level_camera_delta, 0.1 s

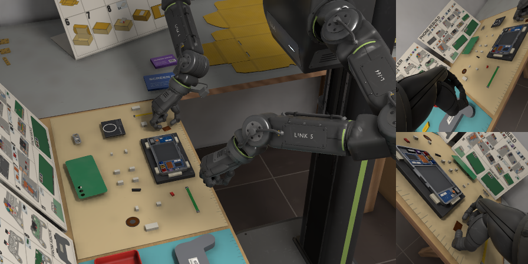R -93 1077 1417, 0 100 0, -88 0 -47, 14, tips 14 20 91, 14 58 92, 6 36 62, -8 34 55, -18 33 50. L 38 956 1039, 0 100 0, 100 0 -9, 0, tips 14 -34 90, 16 -42 91, 6 -38 53, -8 -36 47, -18 -35 43. Base. Camera 1084, 0 61 79, 100 0 0

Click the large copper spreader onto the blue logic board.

R500508499500500500499t500500500i500500500m500500500r500500500l500500499 L500500500t502490494i501508495m500500500r500500500l500500500 B500500500
